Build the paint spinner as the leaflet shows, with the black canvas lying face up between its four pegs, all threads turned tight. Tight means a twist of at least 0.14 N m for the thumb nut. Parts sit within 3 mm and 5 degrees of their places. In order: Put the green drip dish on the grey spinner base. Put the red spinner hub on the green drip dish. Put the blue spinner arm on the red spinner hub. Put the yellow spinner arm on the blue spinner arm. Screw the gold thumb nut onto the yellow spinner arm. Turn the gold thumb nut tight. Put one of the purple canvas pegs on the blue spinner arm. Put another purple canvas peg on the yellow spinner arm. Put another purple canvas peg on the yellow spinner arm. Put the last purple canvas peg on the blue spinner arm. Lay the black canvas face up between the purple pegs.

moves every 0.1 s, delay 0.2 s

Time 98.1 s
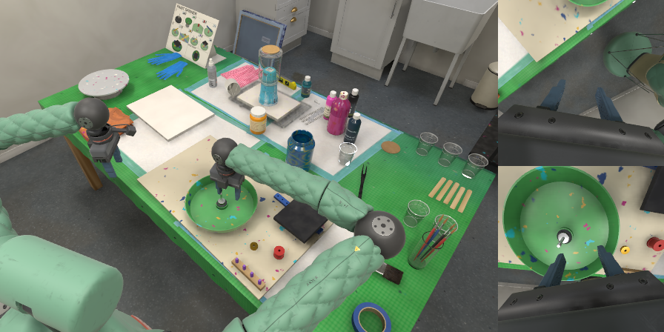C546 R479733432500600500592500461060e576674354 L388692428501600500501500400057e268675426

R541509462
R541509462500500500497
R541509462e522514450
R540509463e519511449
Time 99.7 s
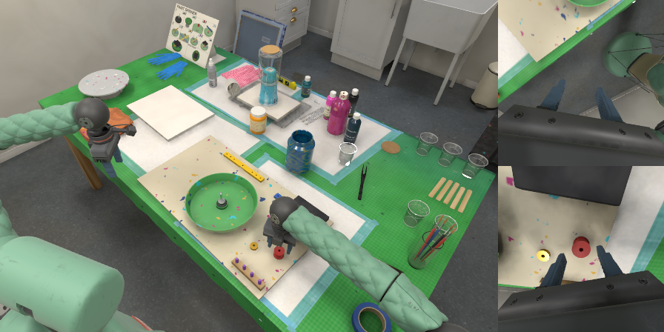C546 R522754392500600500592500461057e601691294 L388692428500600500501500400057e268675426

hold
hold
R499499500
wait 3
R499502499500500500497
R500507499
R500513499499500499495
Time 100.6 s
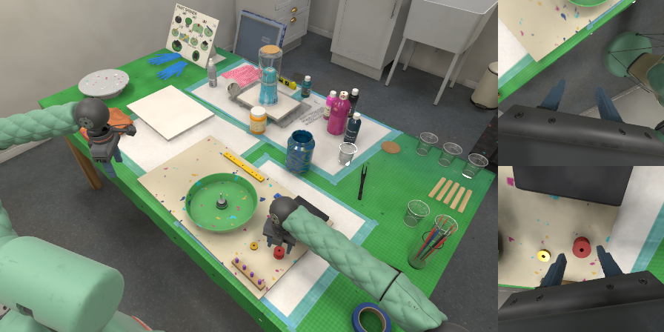C546 R522755392500600500592500461057e601691295 L388692428500600500501500400057e268675426

R501517499499500499495
R500517500500500500500
R500514500
R500509499
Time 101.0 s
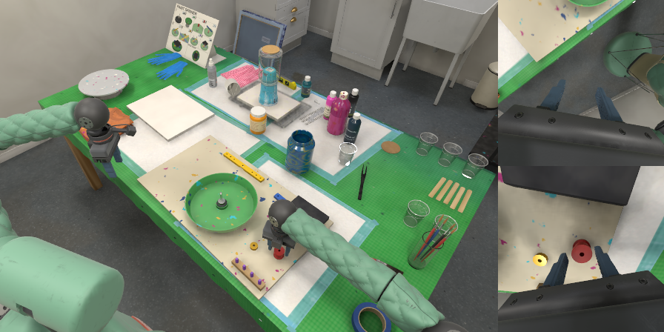C546 R522760392501600499592499461051e601693296 L388692428500600500501500400057e268675426

R500504499
R500501499
hold
hold
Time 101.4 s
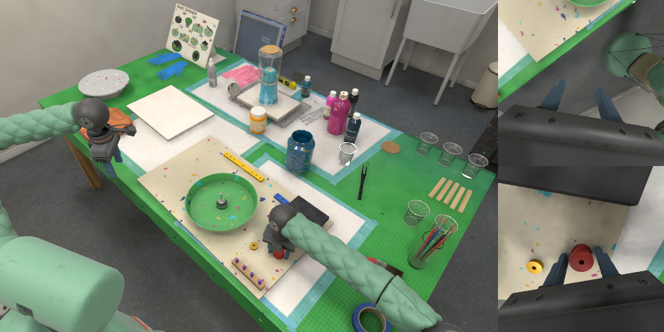C546 R522765392500600499592500461051e601695296 L388692428500600500501500400057e268675426

R499498499500500500475
hold
hold
hold
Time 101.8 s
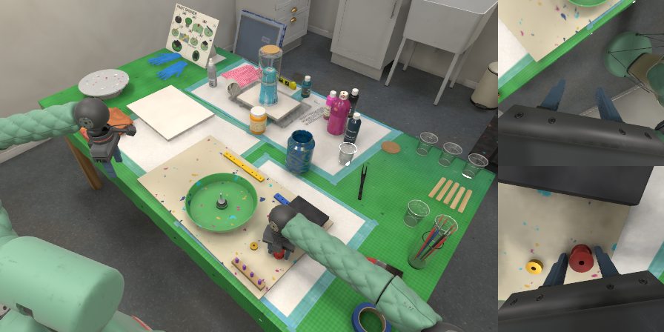C546 R522765392500600499592500461050e601696296 L388692428500600500501500400057e268675426

hold
hold
R500493500
R499486500
R495478503501500500500e498490508
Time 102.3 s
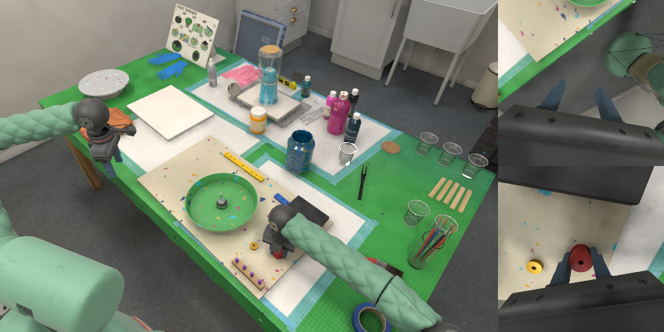C546 R522765392500600499592500461035e601696296 L388692428500600500501500400057e268675426

R489472508
R479473518
R470478526
R466481531e486486553
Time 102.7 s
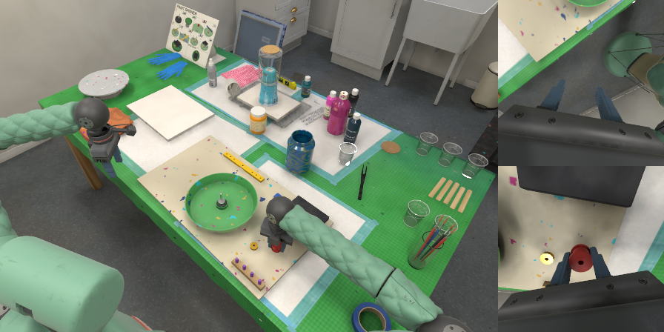C546 R519755395500600500592500461035e601692298 L388692428500600500501500400057e268675426

R463481532e483484554
R462480533
R462480533
R463481532
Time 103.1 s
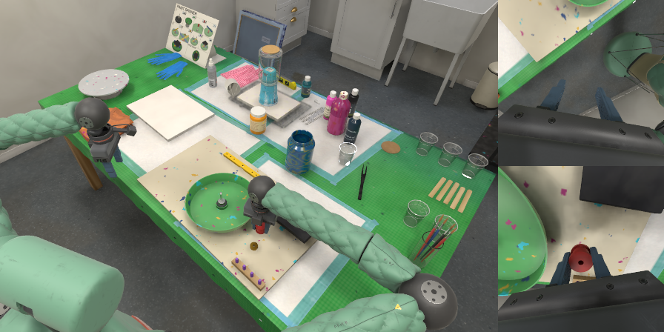C546 R504747409500600500592500461035e595685319 L388692428500600500501500400057e268675426

R464482532e474487548
R465482532
R464481531
R468483528
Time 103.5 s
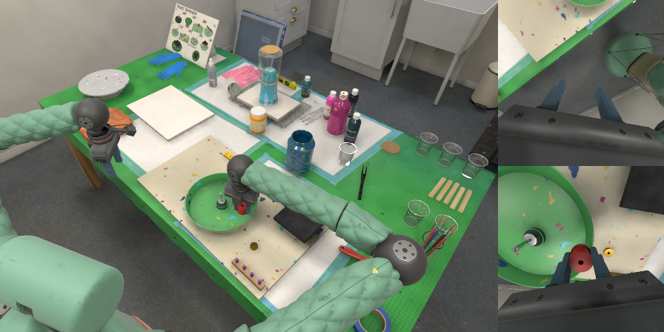C546 R485739426500600500592500461035e582678346 L388692428500600500501500400057e268675426

R472485525
R477488520e478494527
R481491516
R487499511
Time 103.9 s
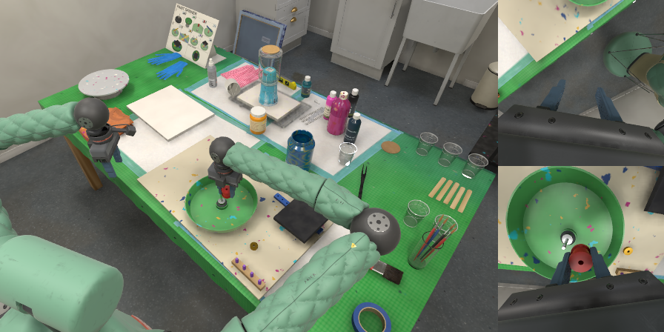C546 R473733438500600500592500461035e572674360 L388692428501600500501500400057e268675426

R492506507
R497508502
R500506500
R501503499
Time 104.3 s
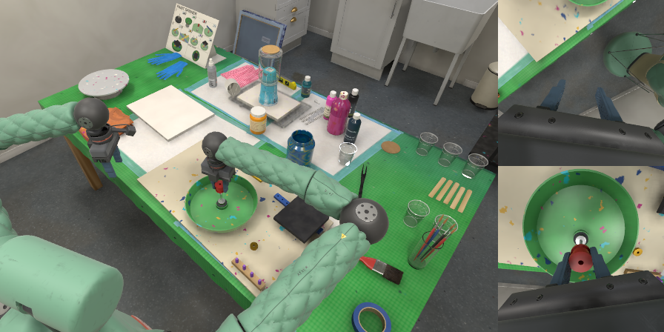C546 R468735442500600500592500461035e568674364 L388692428501600500501500400057e268675426

hold
hold
hold
hold
hold
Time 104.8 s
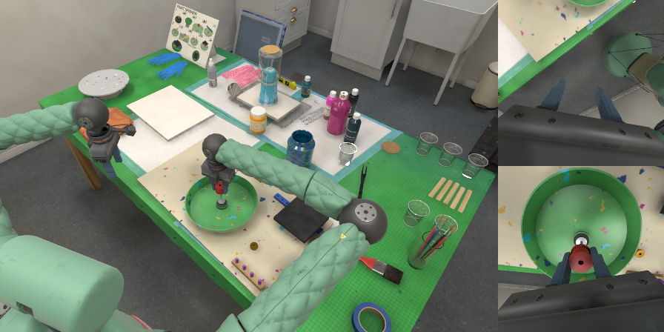C546 R468736442500600500592500461035e568675364 L388692428501600500501500400057e268675426

R502498498
hold
hold
R500499498
hold
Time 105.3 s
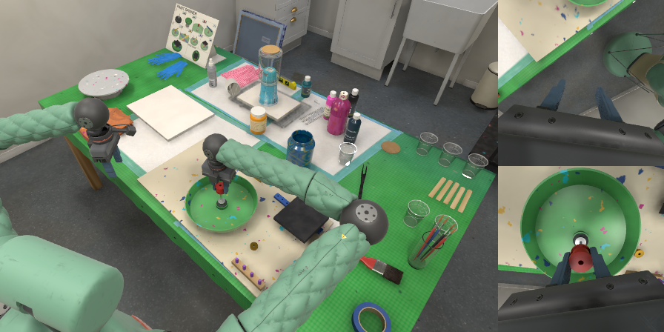C546 R469736441500600500592500461035e569675364 L388692428501600500501500400057e268675426

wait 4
R500499499
R500501498
R500503498
R500504499
R500504499500496500500
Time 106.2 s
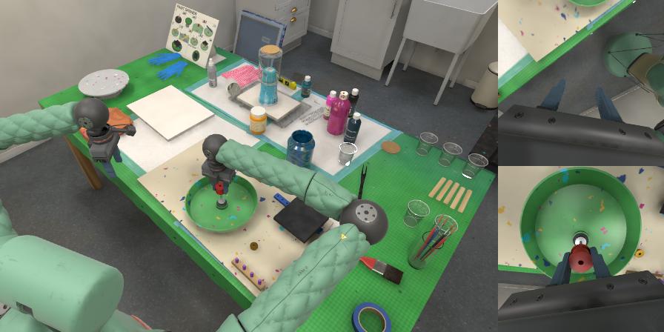C546 R469736441500600500592500461035e569676364 L388692428501600500501500400057e268675426

R500504499500489500500
R500504498500483500500e500508503
R501503498500482500500e500505502
R501501499500482500500
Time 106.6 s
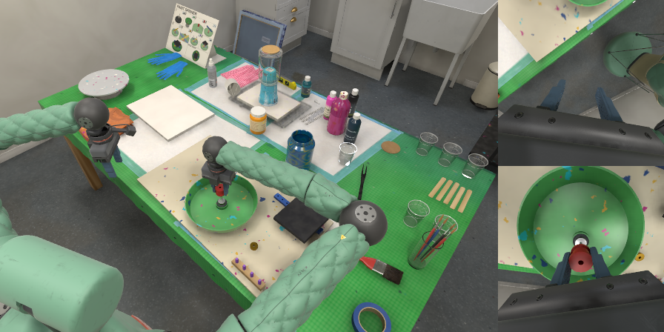C546 R469739441500600500596500472035e569678365 L388692428501600500501500400057e268675426

R501500500500482500500
R500500500500482500500
R499499499500482500500
R500499498501482500500
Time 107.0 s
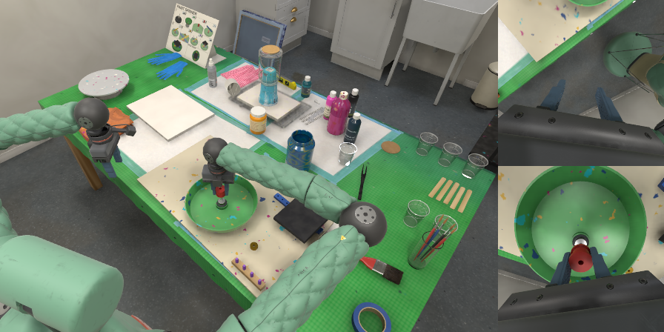C546 R469740441500600500600500496035e569679365 L388692428501600500501500400057e268675426

R500500498501482500500
R500501498500482500500e500505502
R500502499500482500500
R501501499500486500500
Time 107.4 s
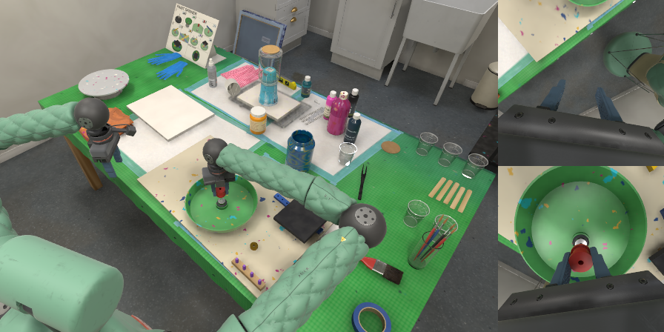C546 R469740441500600501597500523035e569681365 L388692428501600500501500400057e268675426

R501500499500493501500
hold
R500499498500500500500
hold
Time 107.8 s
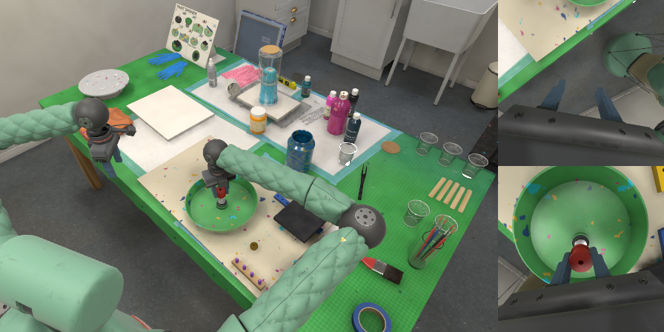C546 R469741441500600500591500542035e570682365 L388692428501600500501500400057e268674426

R500501499
R501507499
R501513499
R501517498
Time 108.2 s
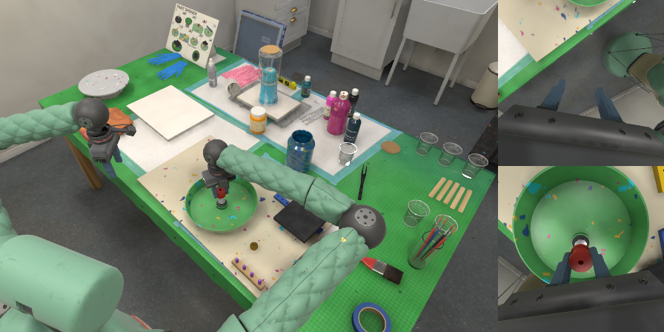C546 R469741441500600500591500542035e570682365 L388692428501600500501500400057e268674426

R500517498500500499500
R500512499e498506504
R500505499e497504504
Re498503503
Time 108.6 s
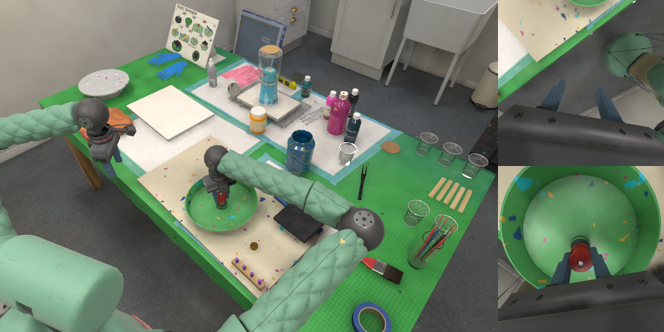C546 R469749441501600500591499542035e570686366 L388692428501600500501500400057e268674426

hold
hold
hold
R501499499500500500516
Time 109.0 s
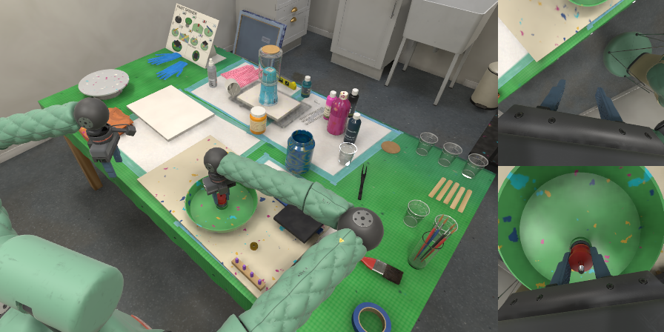C546 R469750441501600500591499542035e569686366 L388692428501600500501500400057e268674426

hold
hold
R500498498
R500495498
R500490499
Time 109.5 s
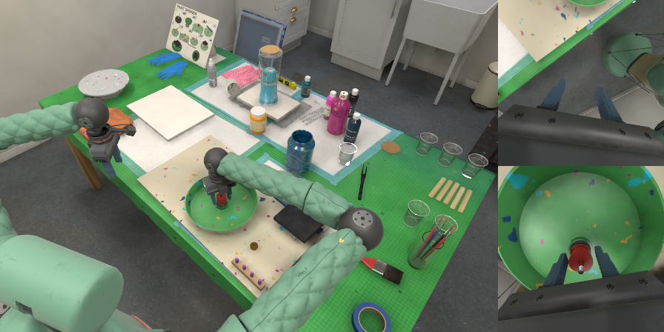C546 R469751441501600500591499542051e569686366 L388692428501600500501500400057e268674426

R501480499500500501500
R501468499
R504464500e499486498
R511467500500499500500e501486495
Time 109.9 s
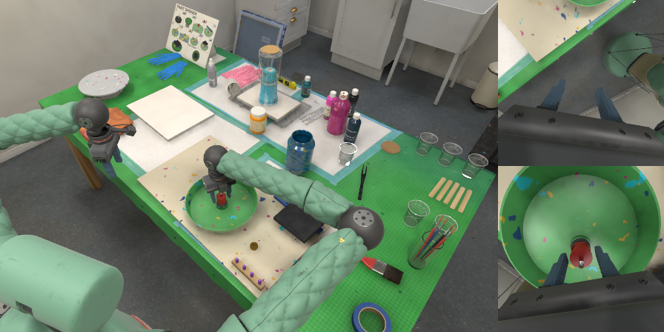C546 R469746441500600500591500542051e570684365 L388692428501600500501500400057e268674426

R521478501500497500500e507495490
R534491503500495500500e513504485
R544503504500494501497e517509480
R550510505500493501500
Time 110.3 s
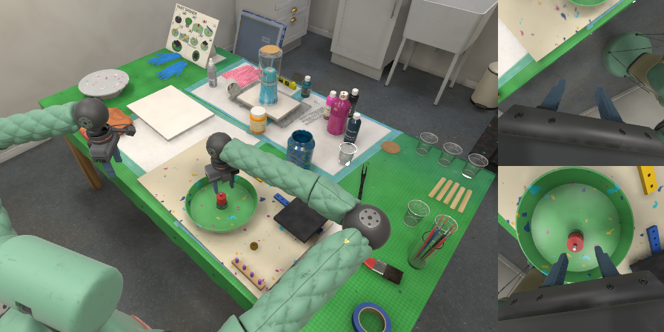C546 R474733442500600500590500544051e572678362 L388692428501600500501500400057e268675426

R552513505500493500500
R553513505500493499500
R550513504500493499500
R552513505500493500500e513511481
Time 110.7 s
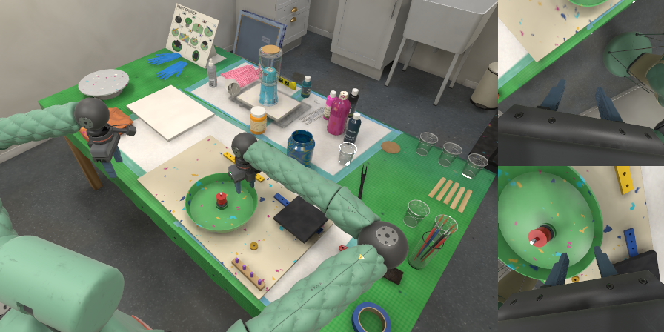C546 R495737444499600500585501553048e580683351 L388692428501600500501500400057e268675426

R551513505500493500497e511510483
R549513504501494500500e509510485
R543515504501494499500
R533516503500495499500
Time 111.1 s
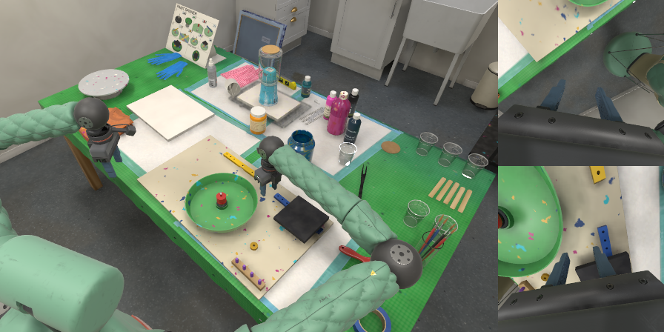C546 R519744447499600499578501563045e588689339 L388692428501600500501500400057e268675426

R521519501
R511520500500499500500
R504516500
R501510499
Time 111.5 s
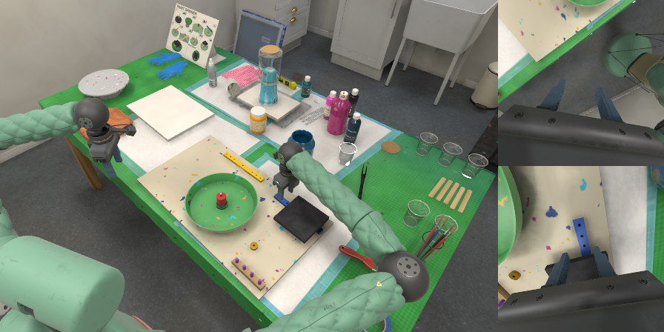C546 R532751448500600499574501567045e590692336 L388692428501600500501500400057e268675426

R499505498
hold
R500499499
hold
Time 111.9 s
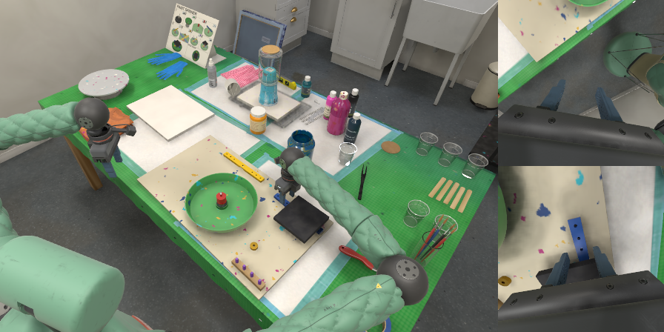C546 R533757448500600499574501567045e590695335 L388692428501600500501500400057e268675426

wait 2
R500504499501500500496
R501509500501500500492
R501514500
R500515499e498506505
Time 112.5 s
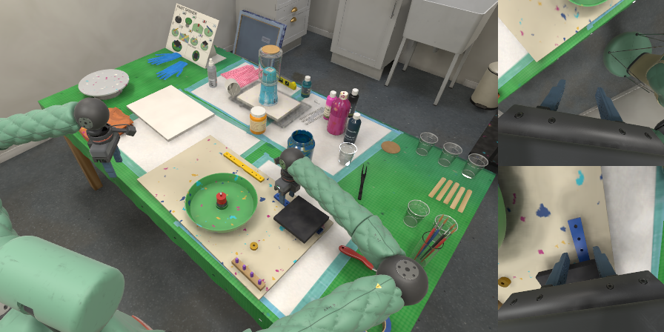C546 R533759448500600500574500567037e590696335 L388692428501600500501500400057e268675426

R500512499
R500506499
R500503499
hold
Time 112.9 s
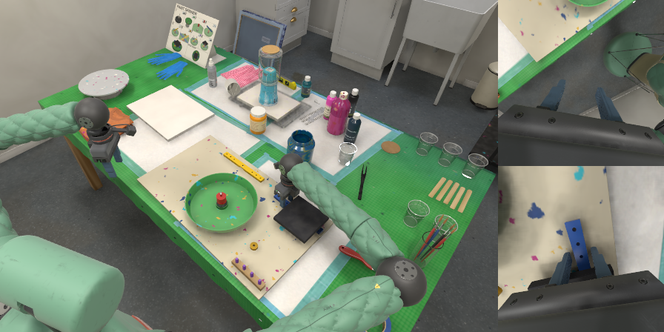C546 R533764448500600500574500567037e590697336 L388692428501600500501500400057e268675426

R500499499500500500475
hold
hold
hold
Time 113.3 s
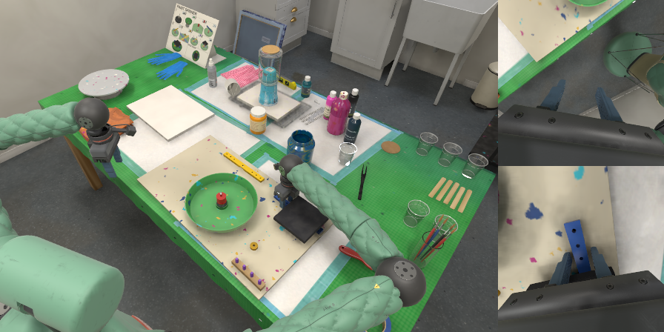C546 R533765448500600500574500567037e590698336 L388692428501600500501500400057e268675426

hold
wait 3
R496497503
R492495507501500500500
R488496510
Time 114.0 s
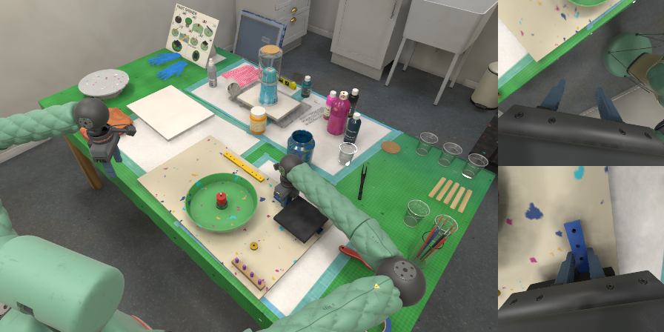C546 R533765449500600500574500567024e590698337 L388692428501600500501500400057e268675426

R486498512
R489500509
R494500505
hold
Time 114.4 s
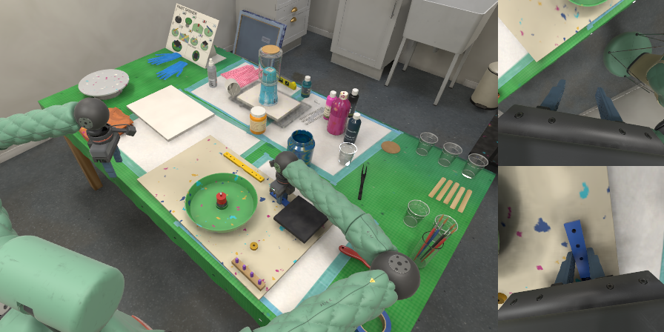C546 R528765453500600500574500567024e587698341 L388692428501600500501500400057e268675426

R499498500
R500498499
hold
R501499499500500499513
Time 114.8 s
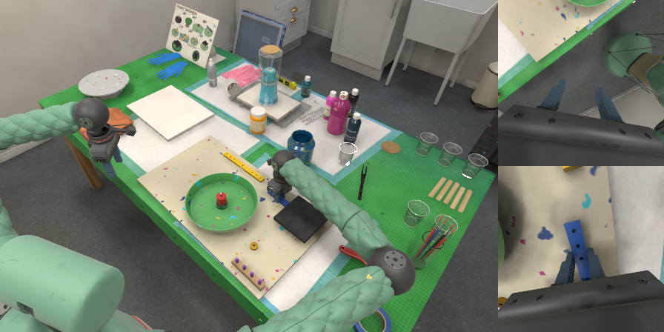C546 R526765455500600501574500567024e586698343 L388692428501600500501500400057e268675426

hold
R500499499500500500500
hold
R500498499
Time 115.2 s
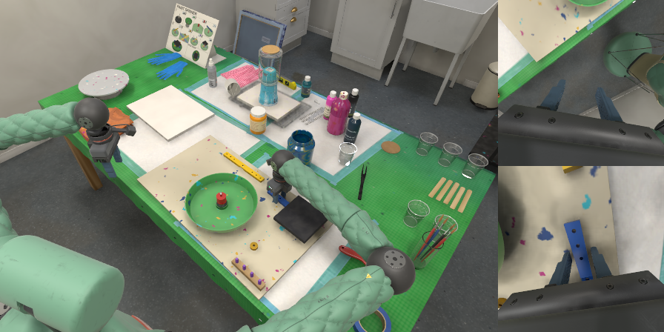C546 R526765455501600501574499567037e586698343 L388692428501600500501500400057e268675426

R501494499
R501488498
R503480496500500500503e499491501
R505475493499500500505
R507475490
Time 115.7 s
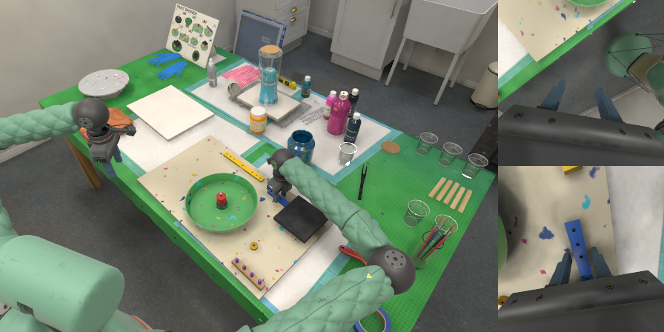C546 R526763455500600501574499567037e586697343 L388692428501600500501500400057e268675426

R509481489
R510488489
R509496490
R506504493
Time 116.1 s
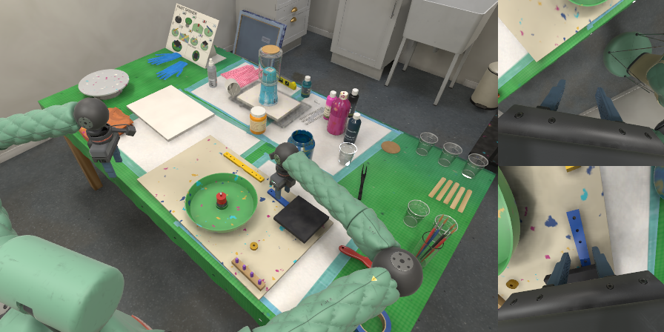C546 R530753451500600500574500567042e589693338 L388692428501600500501500400057e268675426

R503510497500500500503
R501510498
R500506498
R500502499
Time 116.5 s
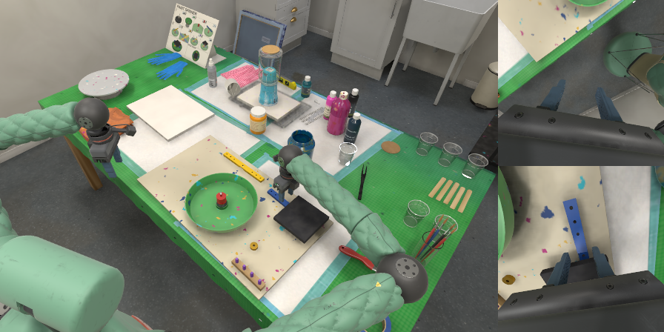C546 R532756449500600500574500567043e590694336 L388692428501600500501500400057e268675426

hold
hold
hold
hold
R500504499501500500496
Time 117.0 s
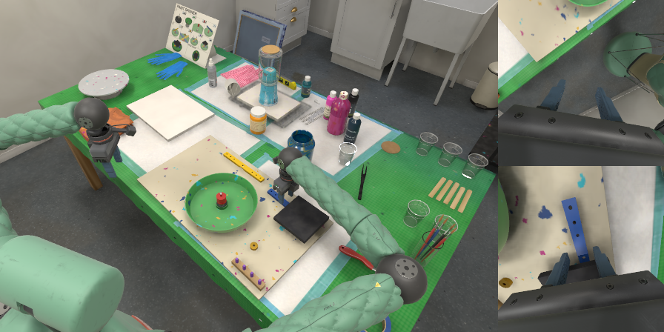C546 R532757449500600500574500567045e590695336 L388692428501600500501500400057e268675426

R500510498501500500492e499506503
R501515498e499506503
R501516499500500500492
R500512499
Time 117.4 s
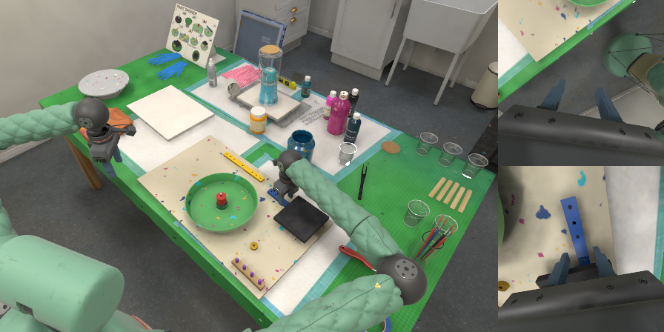C546 R532760448500600500574499567036e590696336 L388692428501600500501500400057e268675426

R500507500
R500502499
R500500499
hold
